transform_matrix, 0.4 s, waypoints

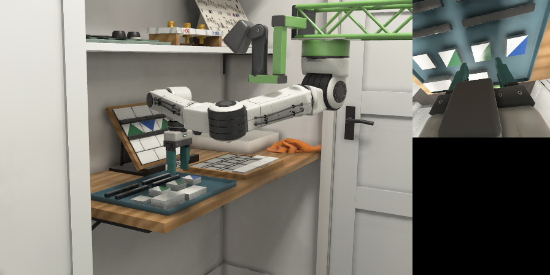R 739 192 77, 0 0 -100, 7 -100 0, 63. Base. Camera -282 1457 438, 58 -80 -16, -81 -58 1
matrix: 0.998 0.070 0.002 0.739 0.070 -0.998 -0.003 0.192 0.002 0.003 -1.000 0.077; gripper: 0.063
base: 0.000 0.000 0.000

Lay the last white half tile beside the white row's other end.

matrix: 0.998 0.070 0.003 0.737 0.070 -0.998 0.000 0.354 0.003 0.000 -1.000 0.064
